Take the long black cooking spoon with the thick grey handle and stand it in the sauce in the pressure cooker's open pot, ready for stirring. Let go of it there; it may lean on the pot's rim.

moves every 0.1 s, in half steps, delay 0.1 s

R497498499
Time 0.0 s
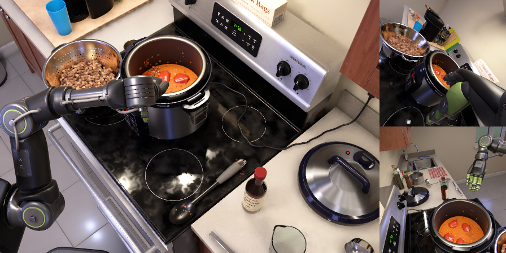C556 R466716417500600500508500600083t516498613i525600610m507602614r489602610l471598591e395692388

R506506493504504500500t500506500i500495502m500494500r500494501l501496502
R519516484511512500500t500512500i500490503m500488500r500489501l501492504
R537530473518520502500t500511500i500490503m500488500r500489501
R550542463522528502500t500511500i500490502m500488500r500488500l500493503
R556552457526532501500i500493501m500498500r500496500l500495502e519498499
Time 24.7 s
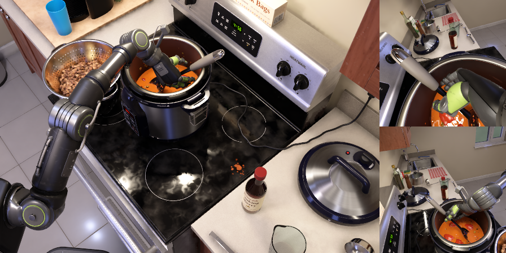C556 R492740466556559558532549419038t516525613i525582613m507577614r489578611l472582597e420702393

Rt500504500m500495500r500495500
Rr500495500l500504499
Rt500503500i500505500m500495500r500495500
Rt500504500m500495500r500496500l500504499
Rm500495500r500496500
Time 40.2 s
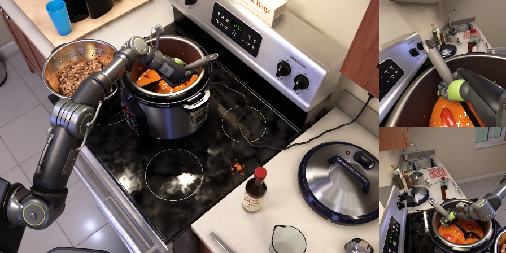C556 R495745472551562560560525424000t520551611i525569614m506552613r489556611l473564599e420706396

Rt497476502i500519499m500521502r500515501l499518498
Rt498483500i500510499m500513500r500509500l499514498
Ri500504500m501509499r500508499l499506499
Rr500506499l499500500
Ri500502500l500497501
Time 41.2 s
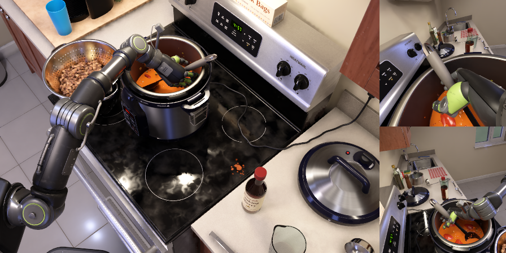C556 R494743471552561559555529421045t516522613i525587613m507579614r489579611l472580598e420705395

R491470478517526515500i501504499
R489470478517528515500i500499500
R490472480516526513500i500496501
R492478484513520510500i500495501
R493484488507514508500i500496500
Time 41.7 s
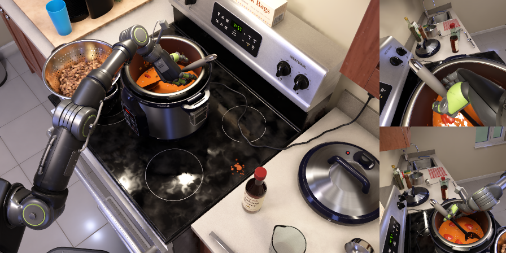C556 R493737466558560555532546417045t516521613i525587613m507579614r489580611l472581598e421705395

Ri500496500
Ri500496500
Ri500497501
hold
hold
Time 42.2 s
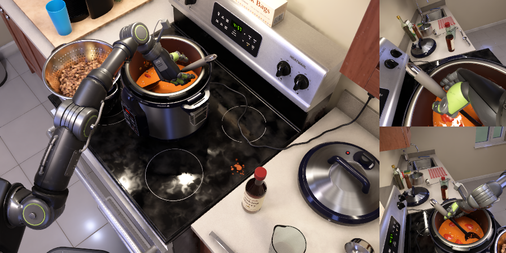C556 R492736465559560554527548417043t516521613i525581614m507579614r489580611l472581598e422706395

Ri500499500
hold
hold
hold
hold
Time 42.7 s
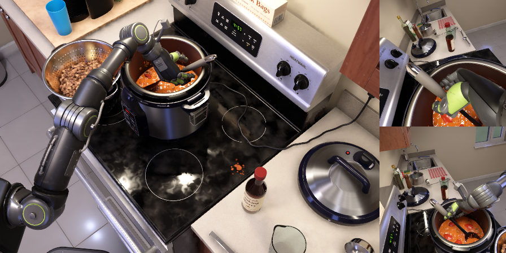C556 R492736465559560554527548417042t516521613i525579614m507579614r489580611l472581598e422706395

hold
hold
hold
hold
hold
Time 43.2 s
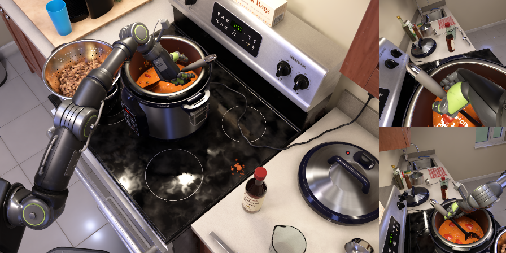C556 R492735465559560554527548417042t516521613i525579614m507579614r489580611l472581598e422706395

hold
hold
hold
hold
hold
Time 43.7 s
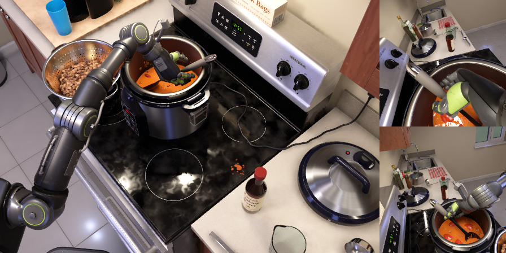C556 R492735465559560554527548417042t516521613i525579614m507579614r489580611l472581598e422706395

hold
Rt500505500i500499500m500495500r500495500l501495501
hold
Rm500495500r500495500l500495501
Rt500504500m500495500r500495500l500495501
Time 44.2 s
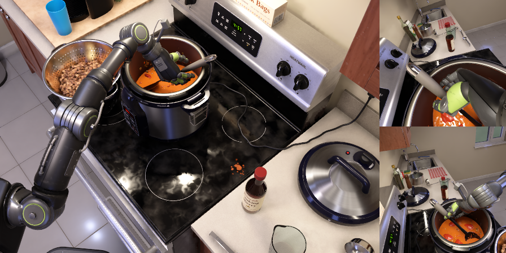C556 R492735465559560554527548417036t516525613i525579614m507575614r489576611l472576599e422706395

Rm500495500r500496500l500495501
Rt500504500i500503500m500495500r500496500l500495500
Rt500504500i500504500m500495500r500496500l500495500
Rt500504500m500495500r500496500l500495500
Rt500504500m500495500r500496500l500494500
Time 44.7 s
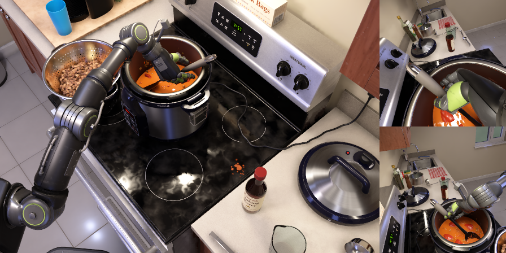C556 R492735465559560554527548417028t516530613i525582614m507568614r489569611l473566599e422706395

Rt500504500m500495500r500496500l499495500
Rt500504500m500494500r500496500l499495500
Rt500504500m500494500r500496500l500495500
Rt501506498i500497500m500498499r500502500l500508500
Rt503521491i499489500m499495497
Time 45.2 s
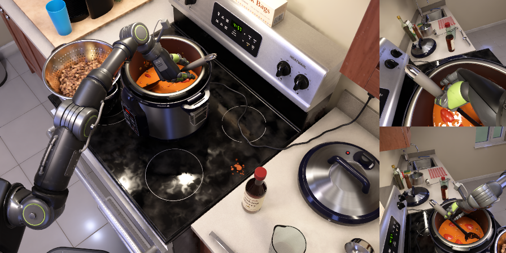C556 R492735465559560554527548417023t516534614i525582614m507563616r489564611l472558599e422706395

Rt505532483i499483499m499491495
Rt505532482i499483498m499487494
R501492497501500497500t504527485i499488498m499480492r500499500l500503500
R507484497500496496500i499489498m499477491r500494499l500501500
R516470496501494491500
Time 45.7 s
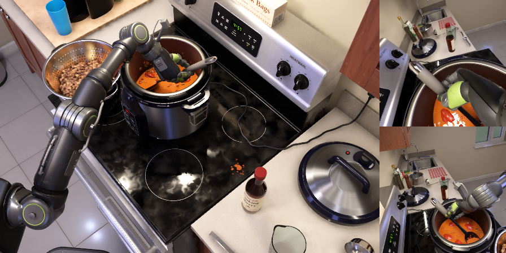C556 R492735465559560554528548417010t516543610i524571613m507568616r489567611l473565599e422706395

R519460495499492487500t505525486r500494499
R520456496498490484500t504525486
R518456502499488481500
R515458505498486479500
R514462508498484479500
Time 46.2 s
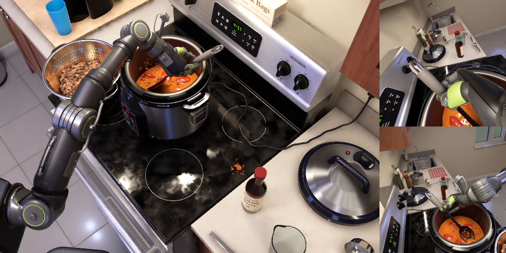C556 R498725465561553559541543419010t518542611i524569613m510566616r489564611l473565599e422704393

R511468506499486481500
R507472506500488483500
R504480505499492487500
Ri500490498m496478490r500499500
R497496499
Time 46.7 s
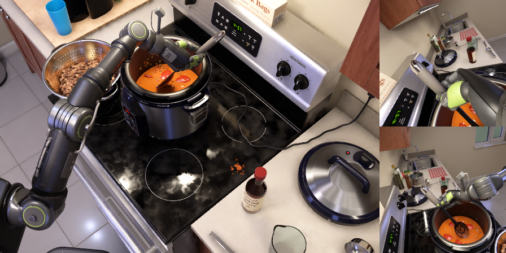C556 R501719467562545564554535424010t518542611i524570613m509566616r489563611l473565599e421701391

hold
Rt503525486m502481491r500501500
hold
hold
hold
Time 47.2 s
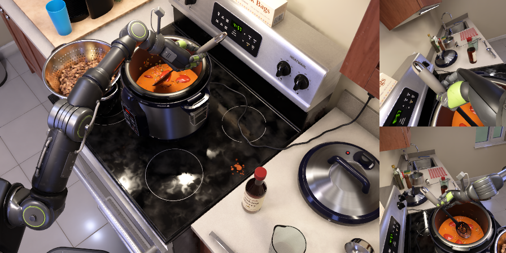C556 R501719467562545564554535424009t517542611i524570613m502564615r488562611l473565599e420701391

Rt502525487m503481491r501500500
hold
hold
hold
hold
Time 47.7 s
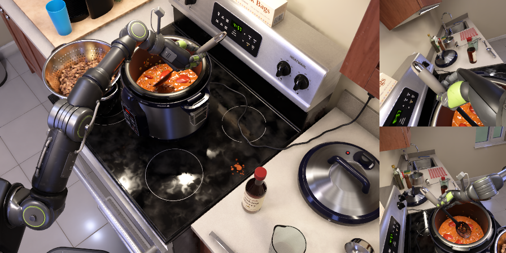C556 R501719467562545564554535424009t517542611i524570613m503564615r489563611l473565599e420701391

hold
Rt501524487i500489498m502480490
hold
hold
Rm496481491r499498499
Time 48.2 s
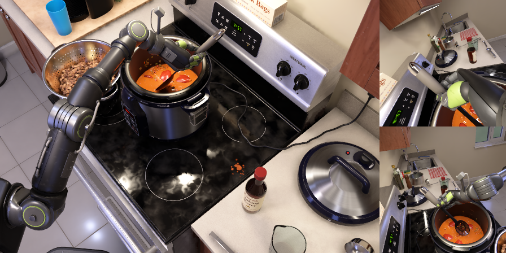C556 R501719467562545564554535424009t517541612i525568613m510565615r489564611l473565599e420701391

Rt501526486i499492498
hold
Ri499492499m497480491r500497499
R497498499499500498500
R496498500495498493500
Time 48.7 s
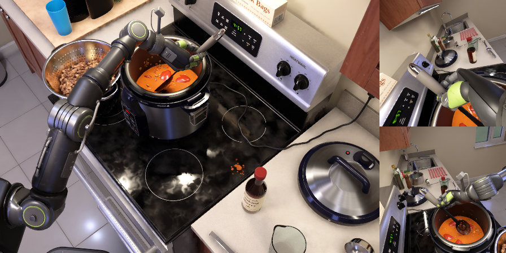C556 R501719467562545564554535424010t515541611i524569614m503565615r489563610l473565599e420701391

R494500502493498488500t504525487i500489498m504480490r500499500
R493500505490498485500
R493502505489498483500e481502512
R493504505490496485500e478502511
R493504503490496487500e484502508
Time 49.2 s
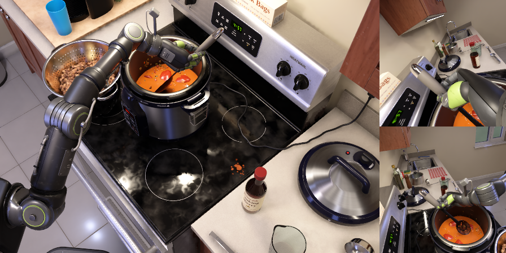C556 R500720469566543562559522422009t515541611i524570614m503564615r488562610l473565599e418701393

R492506501492498490500
R494506500495500493500t503524488
R494508500497500497500
R494508500498502501500
R493508498499502503500
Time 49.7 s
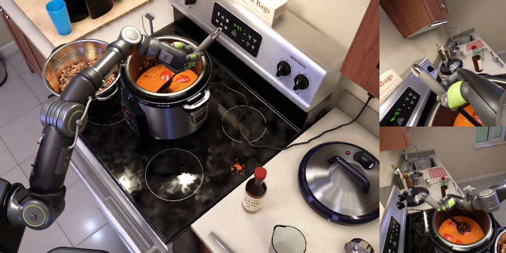C556 R499722470567542561561515422009t515541612i524570614m503563615r488561610l473565599e415702394

R495508498500502504500
R495508498502500506500
R493508498502500506500
R492506497502500506500
R492506497502502506500
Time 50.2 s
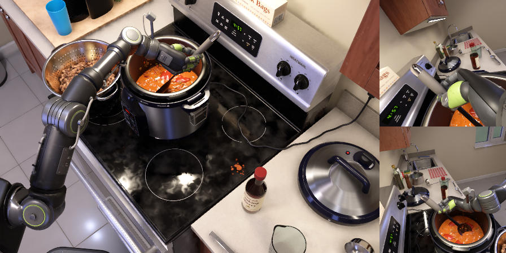C556 R498725470566545560559518422009t515541612i524569614m503563615r488561610l473565599e416702395

R494506496501502504500t502524488i499490498m502480490
R494508496
R492508497501500502500
R492508497
R492508497m499481491
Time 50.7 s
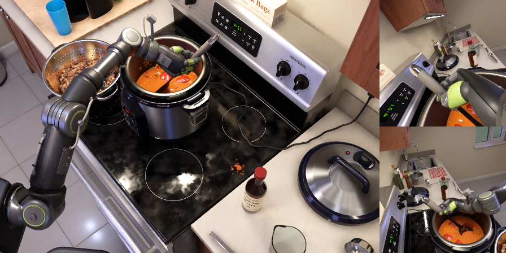C556 R497728470565546560558521421010t515540612i524569613m506564615r488561610l473565599e416702394

R492508497
R492506497497500499500m498482491
R494506496m496484493
R494508496499498498500
R494508496
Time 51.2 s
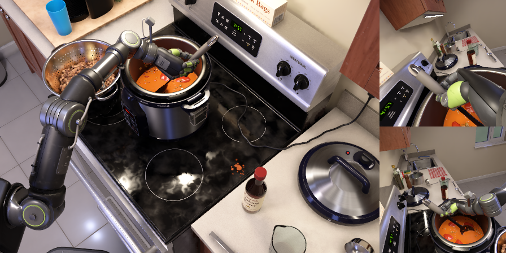C556 R496730469565547560558520421010t517539612i524568613m510563615r488561610l473565599e415702394

hold
hold
R497498497
hold
R497498497499500498500i499492499m496484492
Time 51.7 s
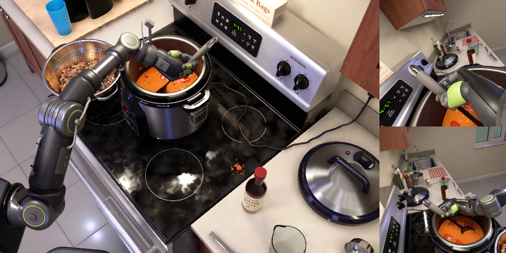C556 R496731469565546560559520422010t517539612i524568613m510563615r488561610l473565599e414701394

hold
hold
hold
hold
hold
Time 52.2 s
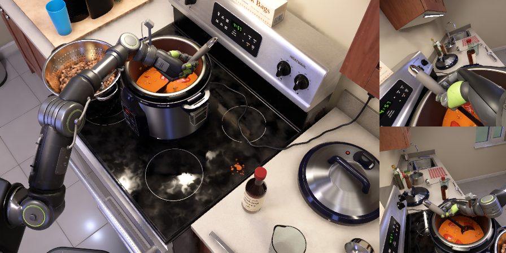C556 R496731469565546560558520421010t517539612i524568613m510563614r488561610l473565599e414701394

hold
Rt501526487m495483491
hold
hold
hold
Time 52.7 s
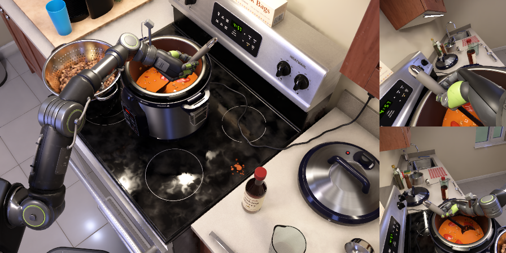C556 R496732469565546560559520421010t516540612i523568613m508563614r488561610l473565599e414701394

Rt503525487i500492498m498482491
hold
hold
Rt503526488i500490498m500479490r500498500l499500500
R497496499
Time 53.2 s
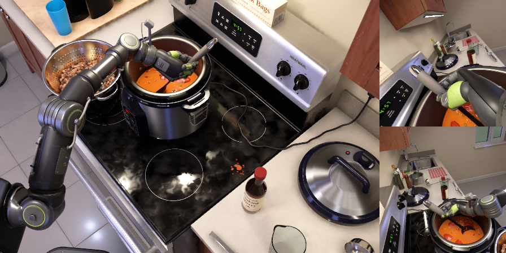C556 R496732469565546560559520421009t515540612i523569613m505563614r488561610l473565599e414701394

hold
hold
Rt504527486
hold
hold
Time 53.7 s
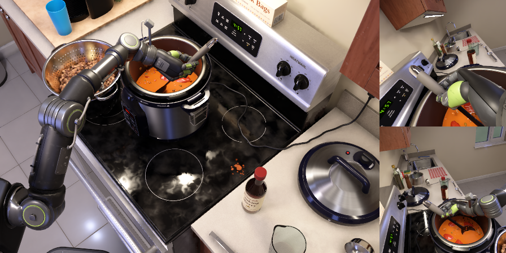C556 R496731469565546560559520421009t515540613i523568613m506563615r488560610l473563599e414701394

hold
hold
hold
hold
hold
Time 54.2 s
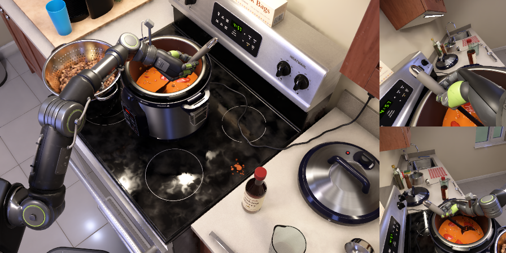C556 R496731469565546560559520421009t515540612i523568613m506563615r488560610l472563599e414701394

hold
hold
hold
hold
hold
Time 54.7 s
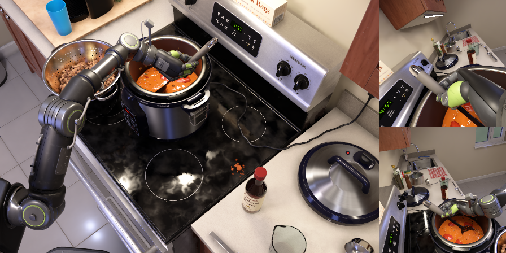C556 R496731469565546560559520421009t515540612i523568613m506563615r488560610l472564599e414701394

hold
hold
hold
hold
hold
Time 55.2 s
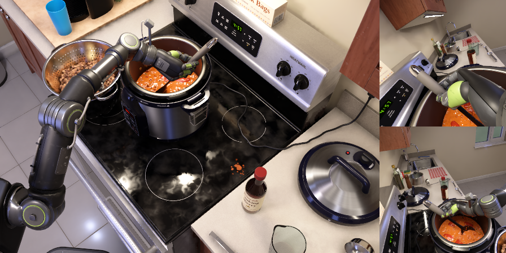C556 R496731469565546560559520421009t515540612i523568613m506563615r488560610l472564599e414701394

hold
hold
hold
hold
hold
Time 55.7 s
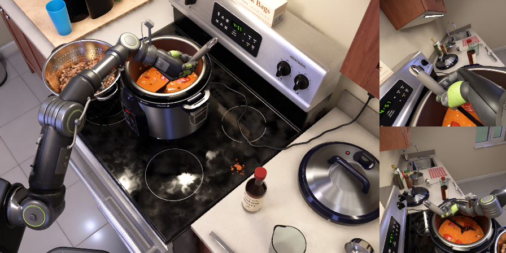C556 R496731469565546560559520421009t515540612i523568613m506563615r488560610l472564599e414701394

hold
hold
hold
hold
hold
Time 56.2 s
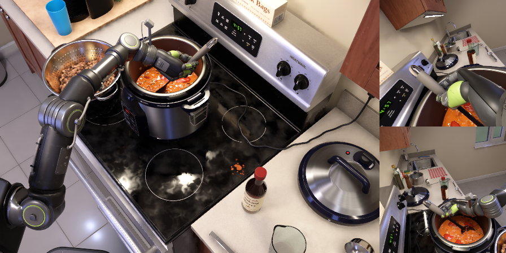C556 R496731469565546560559520421009t515540612i523568613m506563615r488560610l472564599e414701394

hold
hold
hold
hold
hold
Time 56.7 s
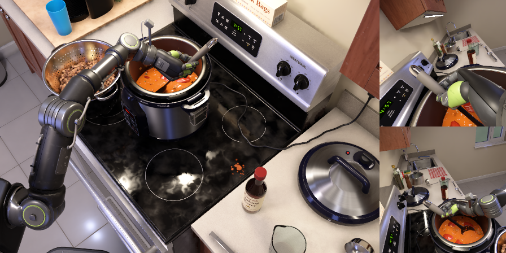C556 R496731469565546560559520421009t515540612i523568613m506563615r488560610l472564599e414701394

hold
hold
hold
hold
hold
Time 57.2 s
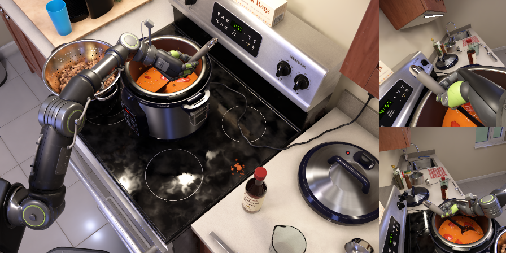C556 R496731469565546560559520421009t515540612i523568613m506563615r488560610l472564599e414701394

hold
hold
hold
hold
hold
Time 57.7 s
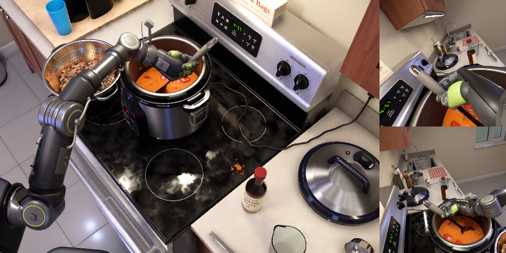C556 R496731469565546560559520421009t515540612i523568613m506563615r488560610l472564599e414701394

hold
hold
hold
hold
hold
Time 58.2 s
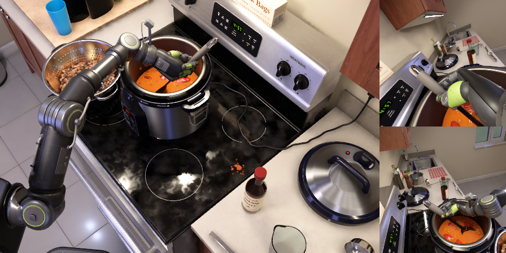C556 R496731469565546560559520421009t515540612i523568613m506563615r488560610l472564599e414701394

hold
hold
hold
hold
hold
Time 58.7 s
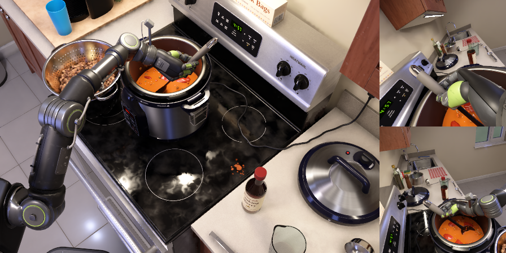C556 R496731469565546560559520421009t515540612i523568613m506563615r488560610l472564599e414701394

hold
hold
hold
hold
hold
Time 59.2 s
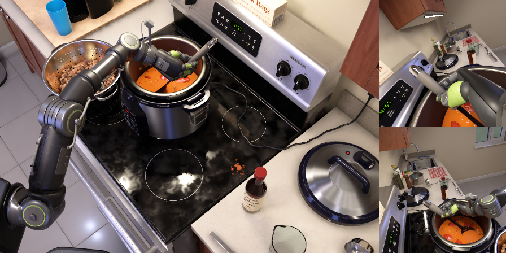C556 R496731469565546560559520421009t515540612i523568613m506563615r488560610l472564599e414701394

hold
hold
hold
hold
hold
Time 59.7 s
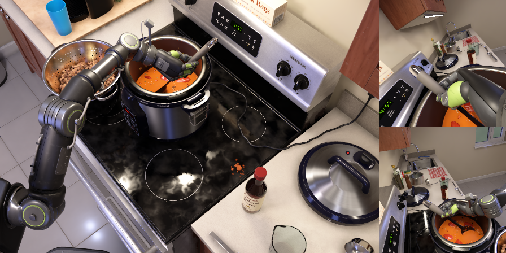C556 R496731469565546560559520421009t515540612i523568613m506563615r488560610l472564599e414701394

hold
Ri501490498m499478489r500498499
hold
hold
hold
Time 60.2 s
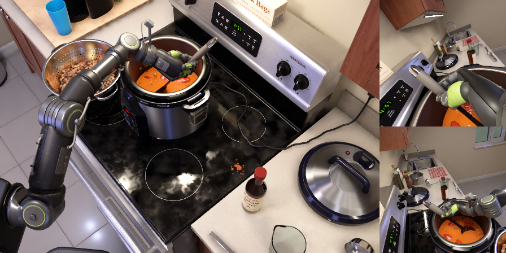C556 R496731469565546560559520421009t516540613i525568613m507563615r488559610l472564599e414701394

hold
hold
hold
hold
hold
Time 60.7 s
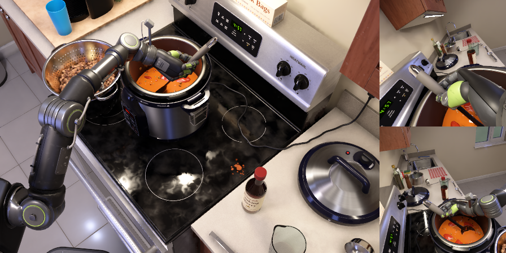C556 R496731469565546560559520421009t516540613i525568613m507563615r488559610l472564599e414701394

hold
hold
hold
hold
hold
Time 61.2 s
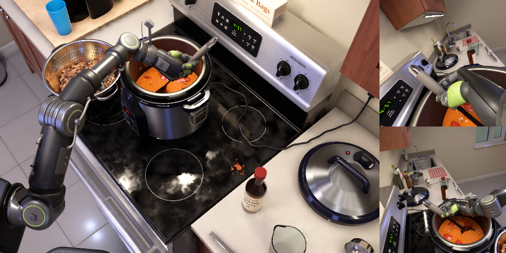C556 R496731469565546560559520421009t516540613i525568613m507563615r488559610l472564599e414701394

Rt503523490i499492499m499485494l500501500
Rt501509497i500497500m499493498r500499500
Rt500499500i500501500m499500500r500501500
Rt499499500m499501500l500502500
Rt499499499i500502500m500502499r500502500l500503500
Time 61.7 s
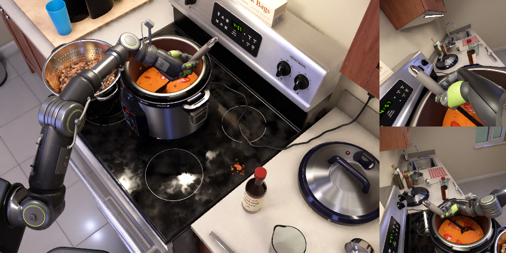C556 R496731469565546560559520421012t517537613i525568613m507564616r488560610l473564599e414701394

Rt500499499i500504500m500502499r500503500l500504500
Rt500495499i500508500m500506499r500507500l500507500
Rt500487500i501517500m500513500r500510501l499514499
Rt500484501i501519500m500513500r500514501l500512499
Rt500489501i500512500m500510500r500512501
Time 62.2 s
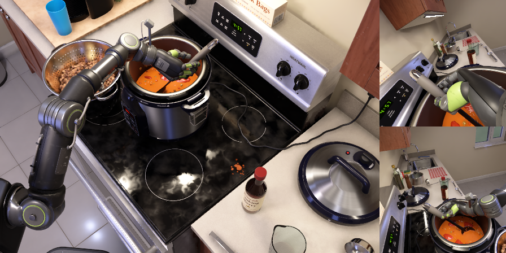C556 R496731469565546560559520421031t516528613i525578614m507574615r488569611l472574599e414701394

Rr500509500l500505499
Ri500505500r500505500
R500500496t500498500i500506500m499501500r500503500l499503499
R498490490497502503500t500493500i500513498m499506500r500508500l499507498
R493478483495504504500t500491500i500517497m500508500r500509500
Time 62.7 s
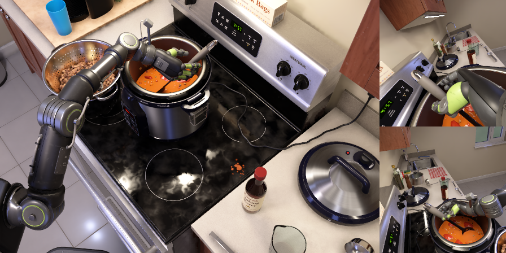C556 R495731469565546560559519421046t516520614i525583614m507581615r488580611l472580598e414701394

R488462479493504505500i501517496m500507500
R479450480491502505500i501511497l500504499
R468436484492500507500i500499500
R460426490492500507500i500492502
R460422492493500505500i500491503
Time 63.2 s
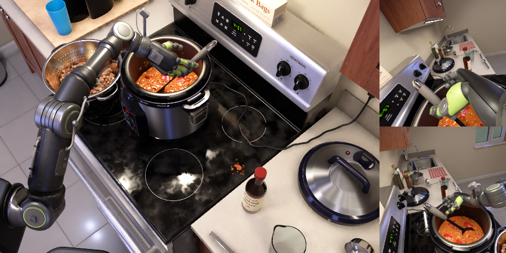C556 R491720465564553556556517419065t516512614i525598610m506589615r488589611l472588596e413698391

R464424490494500502500i500493502
R471436492496498501500
R479452491
R489472494
R494488496
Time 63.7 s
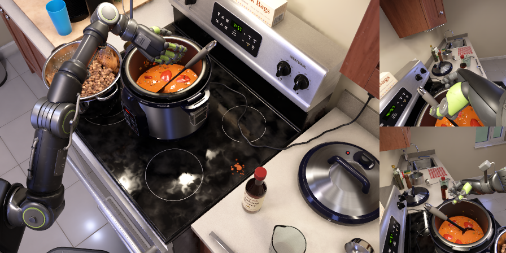C556 R484705463562557554556515419061t516511613i525589613m506589615r488589611l472588595e412696390

R497496499500500500500
hold
hold
hold
hold
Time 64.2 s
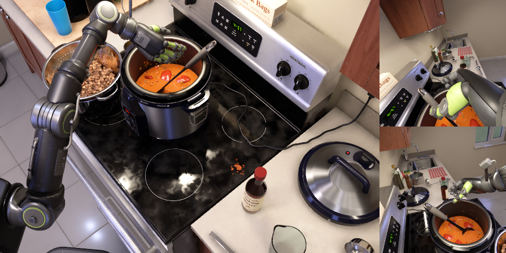C556 R483704463562557554556515419061t516511613i525589613m506589615r488589611l472588595e412696390

hold
R497498499
hold
hold
hold
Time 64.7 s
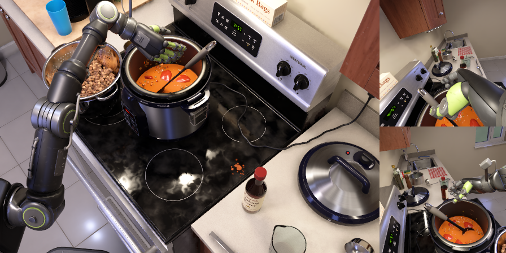C556 R483704463562557554556516419061t516511613i525589613m506589615r488589611l472588595e412696390

hold
hold
hold
hold
hold
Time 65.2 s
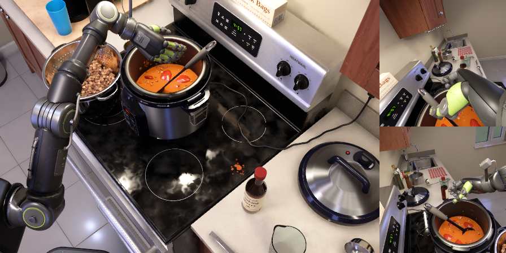C556 R483704463562557554556515419061t516511613i525589613m506589615r488589611l472588595e412696390

hold
hold
hold
hold
hold
